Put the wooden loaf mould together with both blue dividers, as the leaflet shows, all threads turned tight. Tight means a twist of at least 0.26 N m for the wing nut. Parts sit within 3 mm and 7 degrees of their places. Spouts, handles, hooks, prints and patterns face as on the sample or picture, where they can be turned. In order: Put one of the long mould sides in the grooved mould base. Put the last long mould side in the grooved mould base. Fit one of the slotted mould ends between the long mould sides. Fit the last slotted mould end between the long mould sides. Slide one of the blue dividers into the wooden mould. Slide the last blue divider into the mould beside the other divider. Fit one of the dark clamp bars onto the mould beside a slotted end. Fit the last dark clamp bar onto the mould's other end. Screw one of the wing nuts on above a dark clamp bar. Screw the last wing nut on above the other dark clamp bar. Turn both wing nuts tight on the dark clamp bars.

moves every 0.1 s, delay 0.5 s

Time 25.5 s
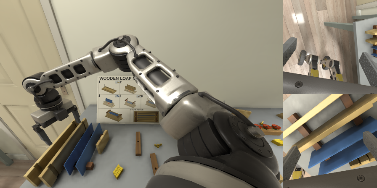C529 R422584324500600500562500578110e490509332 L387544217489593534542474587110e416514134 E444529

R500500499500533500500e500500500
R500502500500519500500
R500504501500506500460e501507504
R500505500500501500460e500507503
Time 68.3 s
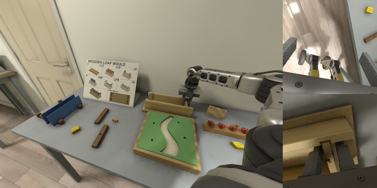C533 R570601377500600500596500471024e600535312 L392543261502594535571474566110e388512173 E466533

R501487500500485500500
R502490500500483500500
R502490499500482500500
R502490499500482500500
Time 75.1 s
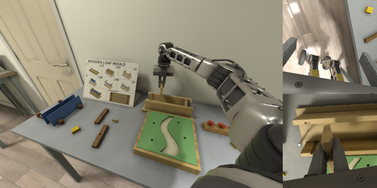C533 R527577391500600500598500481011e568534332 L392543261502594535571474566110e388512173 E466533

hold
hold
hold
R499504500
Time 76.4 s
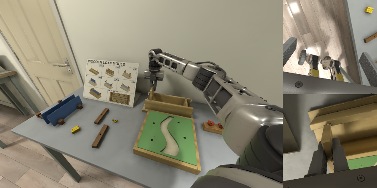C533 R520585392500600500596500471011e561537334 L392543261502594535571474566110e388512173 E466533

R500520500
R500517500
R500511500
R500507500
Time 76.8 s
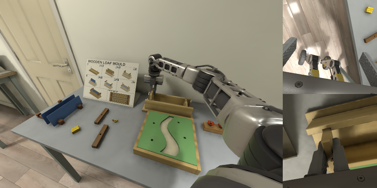C533 R520594392500600500596500471011e561540334 L392543261502594535571474566110e388512173 E466533

R500503500
R500501500
hold
hold
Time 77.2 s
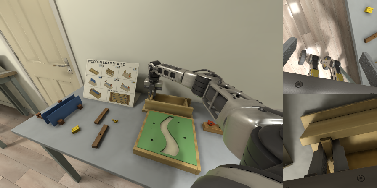C533 R520601392500600500596500471011e561543333 L392543261502594535571474566110e388512173 E466533

R500501500500500500513
hold
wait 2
R500496500
R500491500
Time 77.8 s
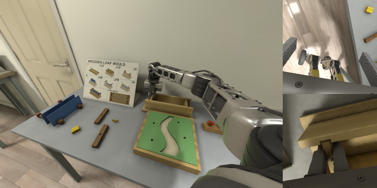C533 R520601393500600500596500471011e561544333 L392543261502594535571474566110e388512173 E466533

R500481501
R500469501
R498465498
R495469495
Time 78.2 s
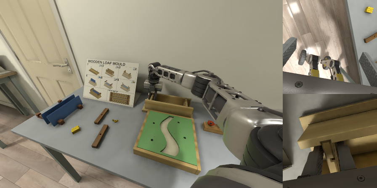C533 R520601392500600500596500471024e561544333 L392543261502594535571474566110e388512173 E466533

R487480488500499500520
R478493480e502495500
R470503473500498500500e500500500
R465506468500498500500
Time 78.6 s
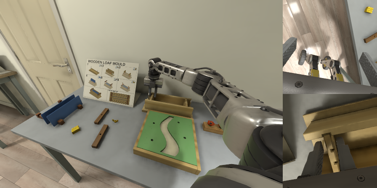C533 R519589392500600500596500471024e561539334 L392543261502594535571474566110e388512173 E466533

R462507466499498500500
R462508466499498500500
R462508466500498500500
R462508466500497500500
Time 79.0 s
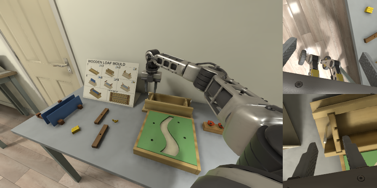C533 R510585384500600501596500473044e562537334 L392543261502594535571474566110e388512173 E466533

R462508466
R462507466499498500500
R462507466500498501500
R463507466500498501500
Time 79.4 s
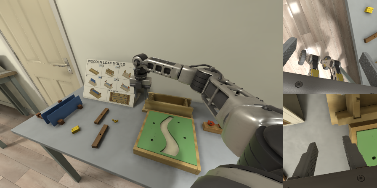C533 R496588371500600500597500475044e557540335 L392542261502594535571474566110e388512173 E466533

R463507466500498500500
R462508465500497500500
R463508466
R464507467499498500500
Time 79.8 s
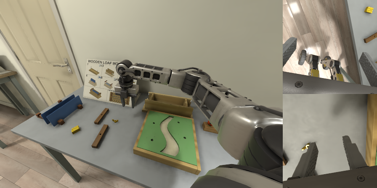C533 R477591354500600500598500479044e546542335 L392542261502594535571474566110e388512173 E466533

R469509472
R478514481500499500500
R488517490
R496516496
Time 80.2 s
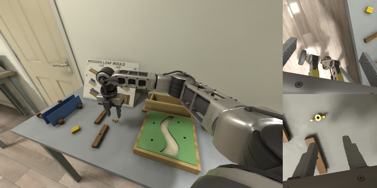C533 R462594340500600500598500482044e532545333 L392542261502594535571474566110e388512173 E466533

R500511499
hold
R500501501
hold
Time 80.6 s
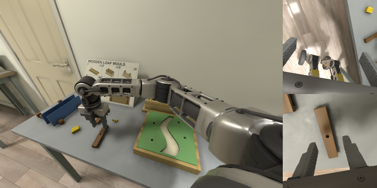C533 R451599329500600500599500484044e522548330 L392543261502594535571474566110e388512173 E466533

hold
R500505500500499500489
R500511501
R501515501
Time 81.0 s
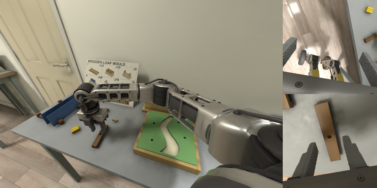C533 R450603329500600500599500484044e522549330 L392542261502594535571474566110e388512173 E466533

R500516501
R500513501
R500510500
hold
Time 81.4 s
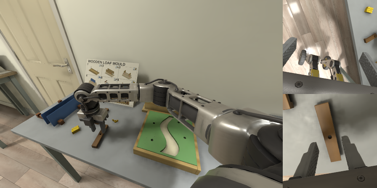C533 R450606329500600500599500485033e522550329 L392542261502594535571474566110e388512173 E466533

hold
R500500500500500500467
hold
hold
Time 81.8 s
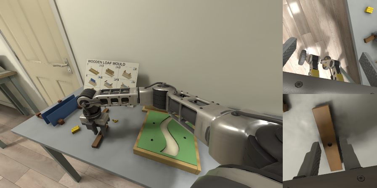C533 R450612329500600500599500485033e522553329 L392542261502594535571474566110e388512173 E466533

hold
hold
hold
R500494500
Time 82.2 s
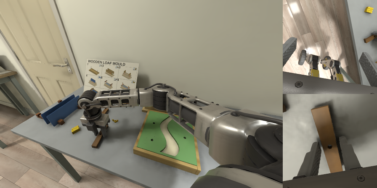C533 R450612329500600500599500485023e522553329 L392542261502594535571474566110e388512173 E466533

R500487500
R500476500
R501467500
R505465501
R512470502
R524480505
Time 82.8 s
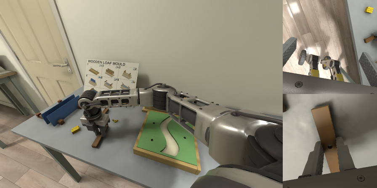C533 R450610329500600500599500485022e522552329 L392542261502594535571474566110e388512173 E466533

R536489508
R544493508
R548493509
R549493509
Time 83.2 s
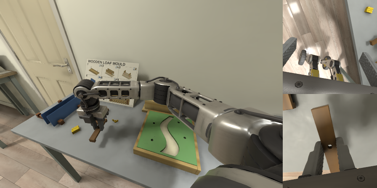C533 R453595330500600500599500485022e525546331 L392543261502594535571474566110e388512173 E466533

R549493509
R548494510
R548494510e548491492
R548493509
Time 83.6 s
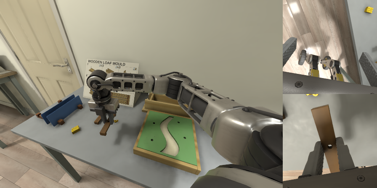C533 R468591333500600500599500485022e543544335 L392542261502594535571474565110e388512173 E466533

R546493508
R538496507
R529498506
R517502504
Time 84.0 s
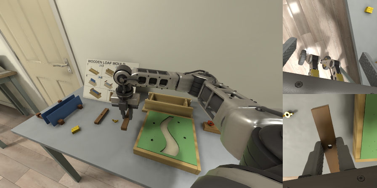C533 R490588337500600500599500485022e564542333 L392542261502594535571474565110e388512173 E466533

R506505502
R501504501
hold
hold
